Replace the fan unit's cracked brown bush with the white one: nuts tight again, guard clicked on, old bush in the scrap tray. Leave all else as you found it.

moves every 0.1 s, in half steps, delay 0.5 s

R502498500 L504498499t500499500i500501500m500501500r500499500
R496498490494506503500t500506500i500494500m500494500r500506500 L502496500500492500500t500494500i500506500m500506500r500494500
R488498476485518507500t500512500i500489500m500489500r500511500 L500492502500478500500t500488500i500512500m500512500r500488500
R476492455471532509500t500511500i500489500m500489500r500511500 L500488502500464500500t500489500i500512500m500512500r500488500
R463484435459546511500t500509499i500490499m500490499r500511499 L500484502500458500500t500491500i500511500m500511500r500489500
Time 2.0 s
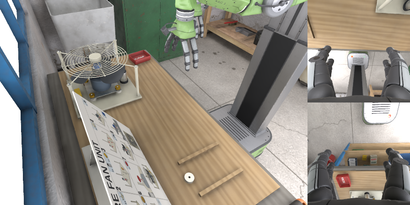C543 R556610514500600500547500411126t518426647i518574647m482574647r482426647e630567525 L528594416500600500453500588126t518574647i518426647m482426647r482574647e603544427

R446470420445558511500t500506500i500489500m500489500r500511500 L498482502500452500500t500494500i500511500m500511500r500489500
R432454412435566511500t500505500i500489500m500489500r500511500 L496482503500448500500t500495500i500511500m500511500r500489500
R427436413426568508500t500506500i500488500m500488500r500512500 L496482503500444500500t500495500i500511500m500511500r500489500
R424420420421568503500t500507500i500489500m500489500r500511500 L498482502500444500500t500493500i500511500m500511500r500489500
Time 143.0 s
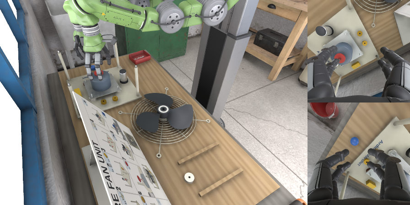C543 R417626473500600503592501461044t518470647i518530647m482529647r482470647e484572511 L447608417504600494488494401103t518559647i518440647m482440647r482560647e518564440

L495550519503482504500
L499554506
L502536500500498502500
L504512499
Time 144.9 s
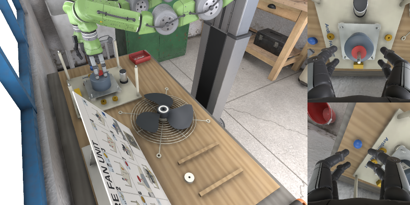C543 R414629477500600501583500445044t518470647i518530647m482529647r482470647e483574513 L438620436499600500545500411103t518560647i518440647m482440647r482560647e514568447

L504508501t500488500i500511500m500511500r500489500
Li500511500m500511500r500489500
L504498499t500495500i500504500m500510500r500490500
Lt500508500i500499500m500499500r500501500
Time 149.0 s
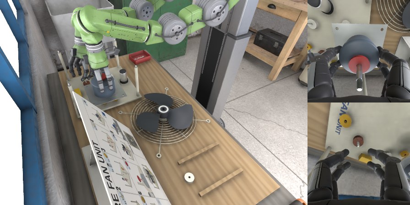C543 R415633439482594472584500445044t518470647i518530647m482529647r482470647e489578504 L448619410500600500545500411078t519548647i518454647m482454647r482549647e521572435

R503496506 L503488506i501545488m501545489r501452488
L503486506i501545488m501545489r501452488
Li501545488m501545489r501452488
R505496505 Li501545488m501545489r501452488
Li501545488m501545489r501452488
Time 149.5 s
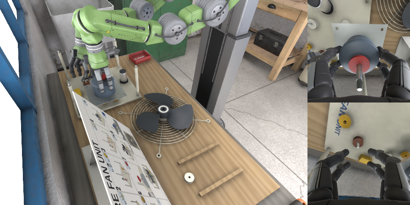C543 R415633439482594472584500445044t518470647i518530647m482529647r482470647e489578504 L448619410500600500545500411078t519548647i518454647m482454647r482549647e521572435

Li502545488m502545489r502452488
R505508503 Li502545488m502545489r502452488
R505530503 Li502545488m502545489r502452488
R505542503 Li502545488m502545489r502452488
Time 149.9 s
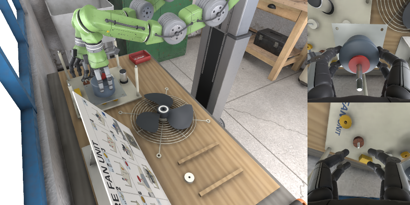C543 R415633439482594472584500445044t518470647i518530647m482529647r482470647e489578505 L448619410500600500545500411078t519548647i518454647m482454647r482549647e521572435

R503536504 Li502545488m502545489r502452488
R505524503t500505500i500494500m500495500r500505500 Li502545488m502545489r502452488
R505508503t500510500 Li502545488m502545489r502452488
R505502505t500505500m500495500r500505500 Li502545488m502545489r502452488
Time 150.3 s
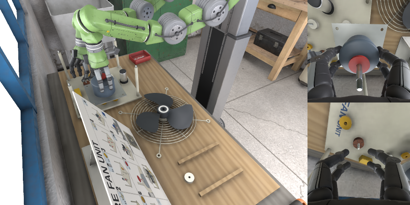C543 R415635440482594472584500445044t518470647i518530647m482529647r482470647e489579505 L448619410500600500545500411078t519548647i518454647m482454647r482549647e521572435

Rt500505500i500494500m500495500r500505500 Li502545488m502545489r502452488
Rm500495500r500505500 Li502545488m502545489r502452488
Rt500504499i500495499m500496499r500504499 Li502545488m502545489r502452488
Rt500509497i500488495m500489496r500511496 Li502545488m502545489r502452488
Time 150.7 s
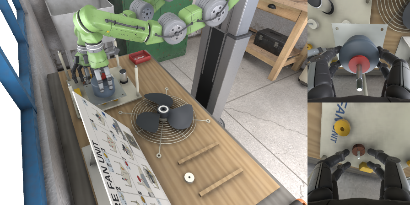C543 R415642440482594472584500445039t518473647i518527647m482527647r482472647e489580505 L448619410500600500545500411078t519548647i518454647m482454647r482549647e521572435

R504494501t500513495i500482493m500484494r500516494 Li502545488m502545489r502452488
R504490501t500511496i500484494m500488495r500513495 Li502545488m502545489r502452488
R505486503t500506498i500492498m500501500r500500501 Li502545488m502545489r502452488
R505484505t500503499i500496499m500505502r500495502 Li502545488m502545489r502452488
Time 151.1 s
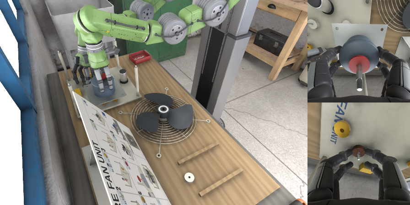C543 R415643440482594472584500445028t518478647i518522647m482522647r482478647e489580505 L448619410500600500545500411078t519548647i518454647m482454647r482549647e521572435

R505480503t500500501i500499500m500504502r500495502 Li502545488m502545489r502452488
R503476504t500499500i500499500r500498500 Li502545488m502545489r502452488
R505474503t500501500i500499500 Li502545488m502545489r502452488
R505474503t500501499 Li502545488m502545489r502452488
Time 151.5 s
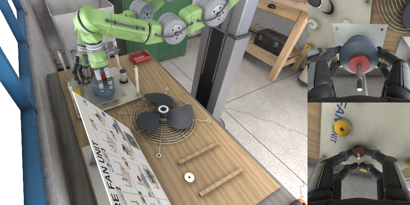C543 R415642440482594472584500445025t518480646i518520646m482508642r482491642e489580505 L448619410500600500545500411078t519548647i518454647m482454647r482549647e521572435

R505470503 Li502545488m502545489r502452488
R502468502 Li502545488m502545489r502452488
R505470503t500502499i500498499 Li502545488m502545489r502452488
R505478503 Li502545488m502545489r502452488
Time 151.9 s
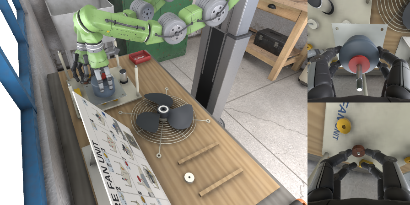C543 R415638440482594472584500445028t518478647i518522646m482513643r482487644e489580505 L448619410500600500545500411078t519548647i518454647m482454647r482549647e521572435

Li502545488m502545489r502452488
R503494504t500502500 Li502545488m502545489r502452488
Li503545488m503545489r502452488
Ri500497499 Li503545488m503545489r503452488
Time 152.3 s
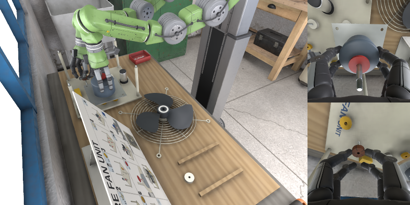C543 R415634440482594472584500445028t518478646i518522647m482513643r482487643e489579505 L448619410500600500545500411078t519548647i518454647m482454647r482549647e521572435

Rt500503500 Li503545488m503545489r503452488
R506494509500502500500 Li503545488m503545489r503452488
R505490519500506498500t500503499i500497499 Li503545488m503545489r503452488
R505490542501516496500 Li503545488m503545489r503452488
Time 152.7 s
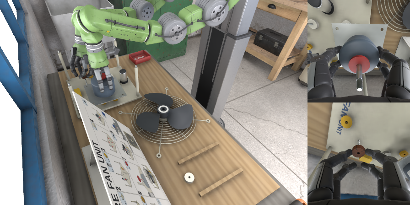C543 R415631440482594472584500445027t518478646i518522646m482513643r482487643e489578505 L448619410500600500545500411078t519548647i518454647m482454647r482549647e521572435

R506494572503528493500i500496499 Li503545488m503545489r503452488
R506496594505538493500 Li503545488m503545489r503452488
R507498604505542491500 Li503545488m503545489r503452488
R508498608505544491500 Li503545488m503545489r503452488
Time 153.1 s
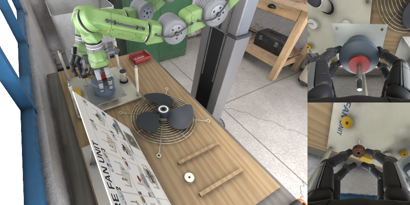C543 R415631441482594472583500444027t518479647i518522646m482513643r482487643e489579505 L448619410500600500545500411078t519548647i518454647m482454647r482549647e521572435

R506498608505546491500i500495499 Li503545488m503545489r503452488
R510498608505546493500 Li503545488m503545489r503452488
R516498605505546495500 Li503545488m503545489r503452488
R533500598505548495500 Li503545488m503545489r503452488
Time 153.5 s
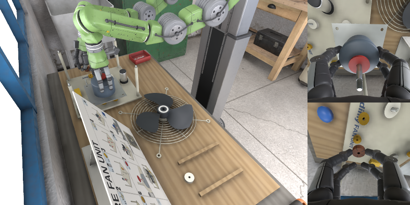C543 R416630456480596478569498428027t518479646i518522646m482513643r482487643e492584511 L448619410500600500545500411078t519548647i518454647m482454647r482549647e521572435

R555498584506548497500t500503499i500495499 Li503545488m503545489r503452488
R577498572506548497500 Li503545488m503545489r503452488
R590498562506546497500 Li503545488m503545489r503452488
R594500555506546499500i500495498 Li503545488m503545489r503452488
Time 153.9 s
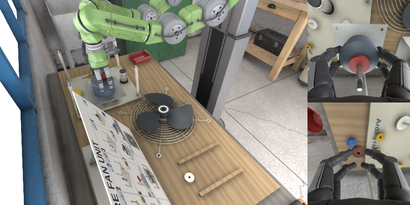C543 R417630478480597487543497410027t518479646i518521646m482513643r482487643e495590520 L448619410500600500545500411078t519548647i518454647m482454647r482549647e521572435

R596500555506546501500 Li503545488m503545489r503452488
R596500555504546501500 Li503545488m503545489r503452488
R596500555504546501500i500495499 Li503545488m503545489r503452488
R596500551505546503500t500504498 Li503545488m503545489r503452488
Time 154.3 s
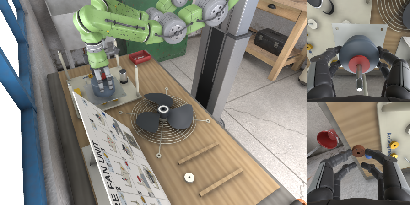C543 R427630494479598495514498401026t518479646i518521646m482512643r482487643e506597528 L448619410500600500545500411078t519548647i518454647m482454647r482549647e521572435

R597502547505546503500e575494538 Li503545488m503545489r503452488e496494499
R596502527505546505500 Li503545488m503545489r503452488
R597500498505546507500i500494498 Li503545488m503545489r503452488
R589502475505542507500 Li503545488m503545489r503452488
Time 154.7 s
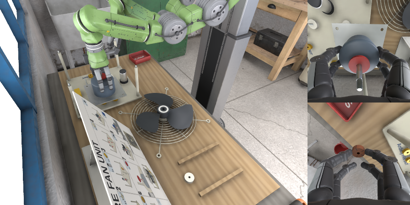C543 R448630507478597506477501403026t518479646i518521646m482512643r482487643e522602535 L448619410500600500545500411078t519548647i518454647m482454647r482549647e520572435

R573502465503536506500 Li504545488m504545489r503452488
R552506471501526504500t500504499 Li504545488m504545489r504452488
R532514483500514502500 Li504545488m504545489r504452488
R517516493500506500500 Lt498473497i504545488m504545489r504452488
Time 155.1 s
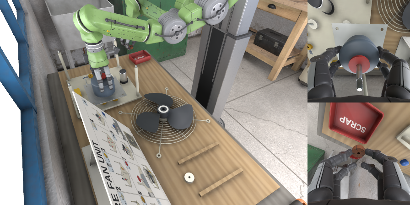C543 R468630514478596516446502416026t518479646i518521646m482512643r482487643e538603543 L448619410500600500545500411078t519548647i518454647m482454647r482549647e520572435

R508508499500502500500 Li504545488m504545489r504452488
Rt500504500 Li504545488m504545489r504452488
Lt499471496i504546487m504546488r504451487
Ri500494499 Li504547486m504547487r504449486
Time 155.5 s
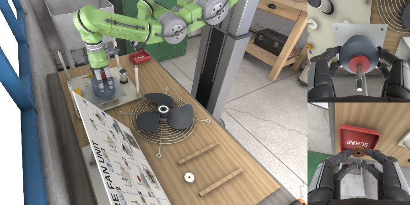C543 R481631508478595523428500430026t518479646i518521646m482512643r482487643e543600547 L448619410500600500545500411078t519548647i518454647m482454647r482549647e520572435

Rt500505499 Lt499470495i504547486m504547487r504449486
Li504547486m504547487r504450486
R502500502 Li504547487m504547488r504450487
R502500500t500504498 Lt499471496i504547487m504547488r504451487
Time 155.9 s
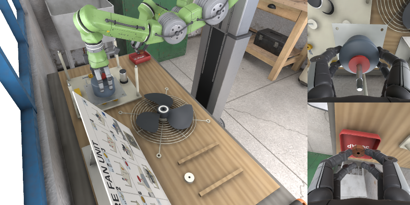C543 R482633507478595524427500431026t518479646i518521646m482512643r482487643e543601547 L448619410500600500545500411078t518548647i518454647m482454647r482549647e520572435

Li504546487m504546488r504451488
Ri500493498e507468507 Li504546487m504546488r504451488
Li504546487m504546488r504451487
R504502501 L506486501i504546487m504546488r504450487
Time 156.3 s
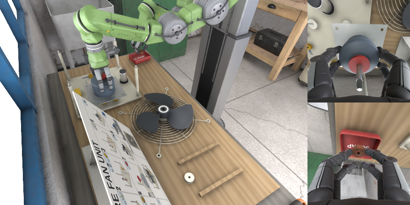C543 R482633507478595523427501431026t518479647i518521646m482512643r482487643e543601547 L448619410500600500545500411078t519548647i518454647m482454647r482549647e520572435

R504524501e500512502 L522476486i504546487m504546488r504450487
R504546501e505518505 L541464469i504546487m504546488r504450487
R504550499e505518505 L563452451i504546487m504546488r504450487
R504540499t500502499i500496498m500503500r500497500e503514504 L576444443i504546487m504546488r504450487e518496485
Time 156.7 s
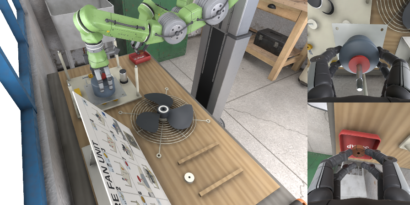C543 R482633507478595524427501431026t518479646i518521646m482512643r482487643e543601547 L448619410500600500545500411078t519548647i518454647m482454647r482549647e520572435

R504522501t500495499i500502498m500511501r500489501 L582440435i504546487m504546488r504450487
R504508501t500493499i500505499m500514502r500487502 L582440435i504546487m504546488r504450487
R502500502t500493500i500507500m500512503r500488503 L582440435i504546487m504546488r504450487
Ri500506501m500508502 L577442440i504546487m504546488r504450487
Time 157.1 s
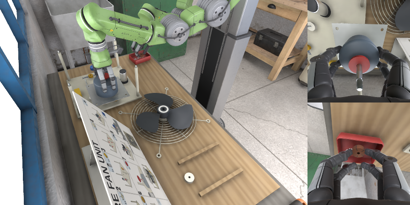C543 R482639507479595524427501431026t518479646i518521646m482512643r482487643e544603548 L452616407500600500545500411078t519548647i518454647m482454647r482549647e523574434

R503496504t500498501i500505501r500496501 L565450451i504546487m504546488r504450487
R503490504i500503501 L551460465i504546487m504546488r504450487
R502468502m500502501 L530474483i504546487m504546488r504450487
R502446500r500499500 Li504546487m504546488r504450487
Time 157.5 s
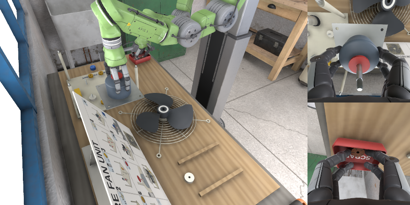C543 R482645507478595524427501431034t518474645i518523645m482523645r482477645e545605549 L470605392499600500545501411078t519548647i518454647m482454647r482549647e532572428

R504438485m500501500 Li504546487m504546488r504450487
R509440466 Li504546487m504546488r504450487
R512440437 Li504546487m504546488r504450487
R515440418 L502488502i504546487m504546488r504450487
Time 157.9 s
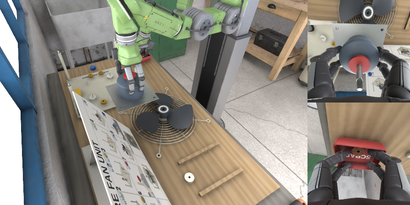C543 R482644507478595523427500431042t518470646i518529646m482528646r482472646e545605549 L481598383499600500545501411078t519548647i518454647m482454647r482549647e540564425

R515446420e474416452 Li504546487m504546488r504450487e507466505
R514454437 Li504546487m504546488r504450487e507472503
R510472466 Li504546487m504546488r504450487e507472505
Li504546487m504546488r504450487e507472505
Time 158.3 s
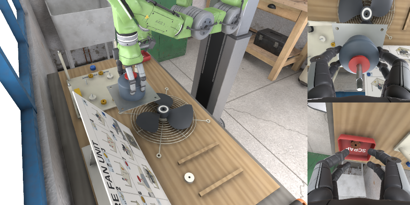C543 R483631501478595523427500431043t518470646i518529646m482529646r482471646e542599545 L482598382500600500545500411078t519548647i518454647m482454647r482549647e541563425

Li504546487m504546488r504450487e507472505
Li504546487m504546488r504450487e507472505
R501498504 Li504546487m504546488r504450487e507472505
Li504546487m504546488r504450487e507472505
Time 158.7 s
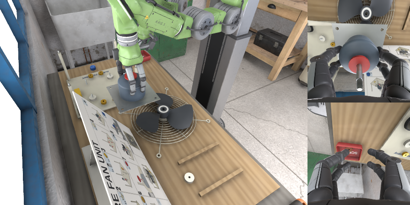C543 R486621486478595524427501431043t518470646i518529646m482529646r482471646e537583536 L482598382500600500545500411078t519548647i518454647m482454647r482549647e541563425

Li504546487m504546488r504450487
R501498504 L501490504i504546487m504546488r504450487
L501490504i504546487m504546488r504450487
Li504546487m504546488r504451487
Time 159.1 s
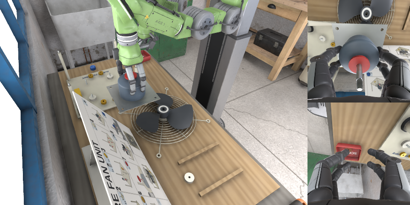C543 R486620485478595524427501431043t518470646i518529646m482529646r482471646e536582535 L482598382500600500545500411078t519548647i518454647m482454647r482549647e541563425

R501498504 Li504546487m504546488r504450487
Li504546487m504546488r504450487e507470505
Li504546487m504546488r504450487
Li504546487m504546488r504450487
Li504546487m504546488r504450487
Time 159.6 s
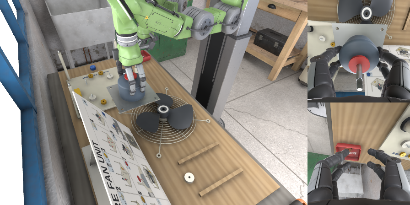C543 R486620485478595524427501431043t518470646i518529646m482529646r482471646e536582535 L482598382500600500545500411078t519548647i518454647m482454647r482549647e541563425

Li504546487m504546488r504450487 B500501502
Li504546487m504546488r504450487 B501503504
Li504546487m504546488r504450487 B501505507
Li504546487m504546488r504450487 B501507509
Li504546487m504546488r504450487 B501508511
Li504546487m504546488r504450487 B502509512
Li504546487m504546488r504450487 B502509513
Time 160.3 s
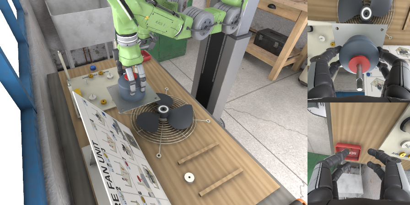C543 R485620485478595524428501431043t518470646i518529646m482529646r482471646e536582535 L482598382500600500545500411078t519548647i518454647m482454647r482549647e541563424

Li504546487m504546488r504450487 B502510514
Li504546487m504546488r504450487 B502510515
Li504546487m504546488r504450487 B502510515
Li504546487m504546488r504450487 B502510514
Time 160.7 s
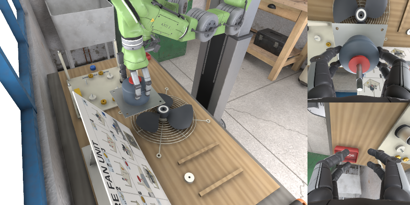C543 R487620479478595523430501429043t518470646i518529646m482529646r482471646e536582531 L487598376500600500547500412078t519548647i518454647m482454647r482549647e544563421

Li504546487m504546488r504450487 B502510513
Li504546487m504546488r504450487 B502509512
Li504546487m504546488r504450487 B502507511
Li504546487m504546488r504450487 B502506509
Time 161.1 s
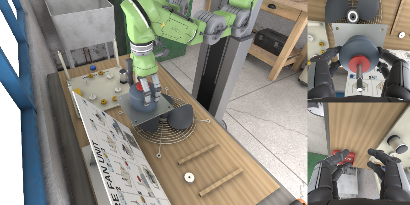C543 R490620471477595522433501426043t518470646i518529646m482529646r482471646e537582525 L494598368500600500551500414078t519548647i518454647m482454647r482549647e549563415

Li504546487m504546488r504450487 B501505507
Li504546487m504546488r504450487 B500504504
Li504546487m504546488r504450487
Li504546487m505546488r504450487
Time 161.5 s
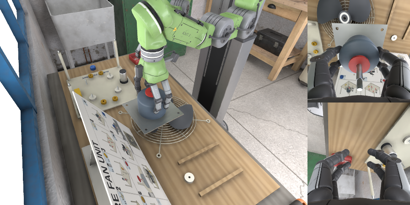C543 R493620463476595521435501424043t518470646i518529646m482529646r482471646e537582520 L501598361500600500554500416078t519548647i518454647m482454647r482549647e554563410

Li504546487m505546488r504450487
Li504546487m505546488r504450487
Li505546487m505546488r504450487
Li505546487m505546488r505450487
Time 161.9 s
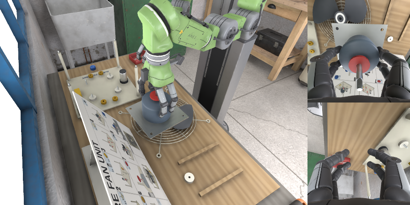C543 R494620460476595521437501423043t518470646i518529646m482529646r482471646e538582516 L503598358500600500556500417078t519548647i518454647m482454647r482549647e557563407

Li505546487m505546488r505450487
Li505546487m505546488r505450487
Li505546487m505546488r505450487
Li505546487m505546488r505450487
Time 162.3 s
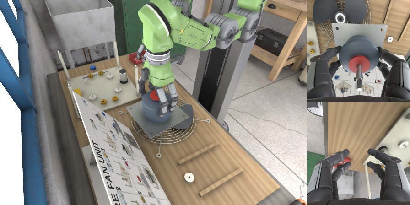C543 R494620460476595521437501423043t518470646i518529646m482529646r482471646e538582516 L504598358500600500556500417078t519548647i518454647m482454647r482549647e557563407

Li505546487m505546488r505450487
Li505546487m505546488r505450487
Li505546487m505546488r505450487
Li505546487m505546488r505450487
Li505546487m505546488r505450487
Li505546487m505546488r505450487
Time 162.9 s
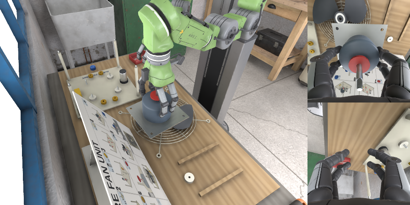C543 R494620460476595521437501423043t518470646i518529646m482529646r482471646e538582516 L504598358500600500556500417078t519548647i518454647m482454647r482549647e557563407

Lt498471496i505546487m505546488r505450487
Li505546487m505546488r505450487
Li505546487m505546488r505451487
Li505546487m505546488r505451487
Li505546487m505546488r505451487
Li505546487m505546488r505451487
Li505546487m505546488r505451487
Li505546487m505546488r505451487
Li505546487m505546488r505451487
Li505546487m505546488r505451487
Li505546487m505547488r505451487 B500501502
Li505547487m505547488r505451487 B501508511
Li505547487m505547488r505450487 B502520527
Li505547486m505547487r505450486 B503533544
Li505547486m505547487r505450486 B504543557
Li505547486m505547487r505450487 B504550566
Li505547487m505547488r505451487 B504553570
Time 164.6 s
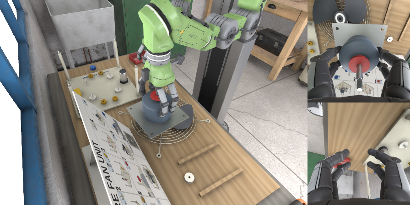C543 R494620460476595520437501422043t518470646i518529646m482529646r482471646e538582516 L504598357500600500556500417078t518548647i518454647m482454647r482549647e557563407

Li505547487m505547488r505451487 B503552570
Li505547487m505547488r505450487 B503548564
Li505547486m505547487r505450487 B502540554
Lt499470496i505547486m505547487r505450487 B502529540
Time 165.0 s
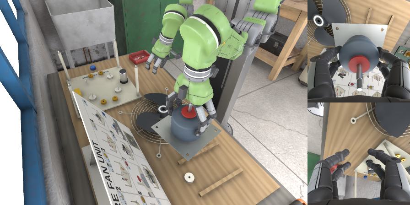C543 R507621435473595517448500415043t518470646i518529646m482529646r482471646e542582500 L531598335500600500567500425078t518548647i518454647m482454647r482549647e573563394

L492486512i504547486m505547487r504450486 B502517525
Li504547486m505547487r504450486
Li504547486m505547487r504450486
Li504547486m505547487r504450486
